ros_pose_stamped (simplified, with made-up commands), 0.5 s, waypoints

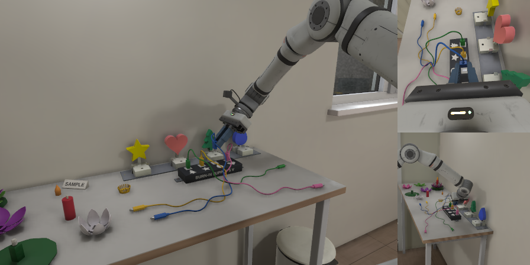R 700 142 99, -9 70 -71, 99 14 1, 16. Camera -40 432 339, 93 -28 -25, -29 -96 -2
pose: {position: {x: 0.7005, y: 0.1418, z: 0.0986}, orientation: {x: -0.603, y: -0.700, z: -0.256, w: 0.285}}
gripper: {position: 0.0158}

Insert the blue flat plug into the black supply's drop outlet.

pose: {position: {x: 0.7008, y: 0.1418, z: 0.0828}, orientation: {x: -0.603, y: -0.700, z: -0.256, w: 0.285}}
gripper: {position: 0.0007}
